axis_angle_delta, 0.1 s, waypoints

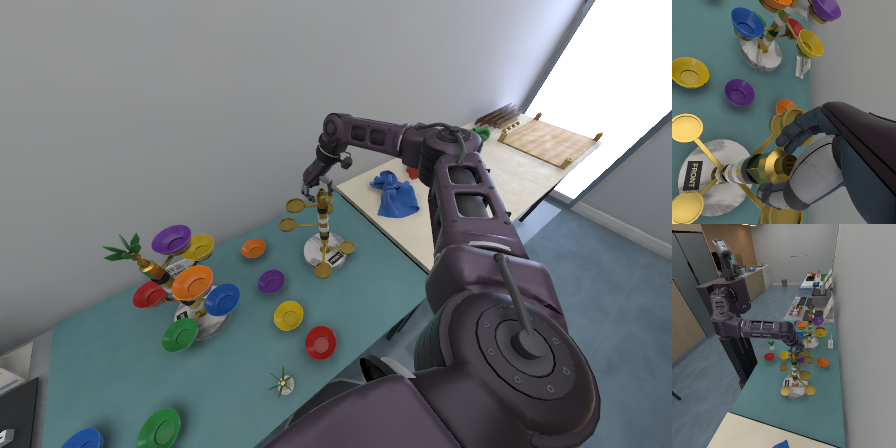R 545 -300 311, -10 -19 -98, 42 88 -22, 40, tips 13 13 104, 19 66 105, 6 66 106, -9 34 55, -18 33 50. Base. Head -36 49. Camera 115 -49 760, 53 -38 -76, -58 -81 0

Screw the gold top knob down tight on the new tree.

position: -0.1 0.0 0.0; rotation: -0.05 0.00 1.00 6.9; gripper: 4.0; thumb: 0.0 0.0 0.0; index: 0.0 0.1 0.0; middle: 0.0 0.0 0.0; little: 0.1 0.0 -0.1
base: 0.0 0.0 0.0
head: 0.8 0.0
